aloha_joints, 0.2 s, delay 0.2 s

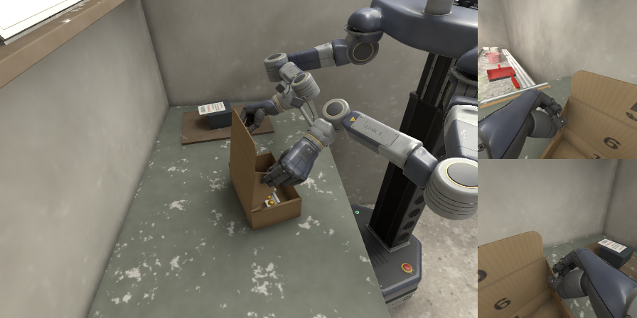R joints 29 75 -85 108 17 -100 135, 569 -105 1037, 61 28 -74, 54 -83 12, 0, tips 24 44 123, 25 62 128, 5 50 124, -10 43 56, -22 42 51. L joints 34 81 -90 108 23 -89 137, 578 109 1035, 58 -34 -74, -62 -78 -13, 0, tips 24 -46 123, 24 -64 128, 7 -54 125, -10 -43 56, -22 -42 51. Torso joints 574. Base. Camera 800 625 1575, -21 -74 -64, -94 34 -9
[0.590, 1.418, -1.570, 1.889, 0.397, -1.561, 2.384, 0.00, 0.024, -0.046, 0.123, 0.024, -0.064, 0.128, 0.007, -0.054, 0.125, -0.010, -0.043, 0.056, -0.022, -0.042, 0.051, 0.506, 1.304, -1.478, 1.881, 0.296, -1.741, 2.361, 0.00, 0.024, 0.044, 0.123, 0.025, 0.062, 0.128, 0.005, 0.050, 0.124, -0.010, 0.043, 0.056, -0.022, 0.042, 0.051, 0.574, 0.000, 0.000, 0.000]

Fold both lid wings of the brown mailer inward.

[0.640, 1.301, -1.773, 2.017, 0.072, -1.526, 2.550, 0.00, 0.021, -0.079, 0.102, 0.019, -0.033, 0.115, 0.004, -0.036, 0.114, -0.011, -0.042, 0.056, -0.021, -0.041, 0.052, 0.546, 1.217, -1.702, 1.995, 0.032, -1.696, 2.530, 0.00, 0.021, 0.076, 0.103, 0.018, 0.030, 0.114, 0.005, 0.035, 0.114, -0.010, 0.043, 0.056, -0.022, 0.042, 0.051, 0.573, 0.000, 0.000, 0.000]
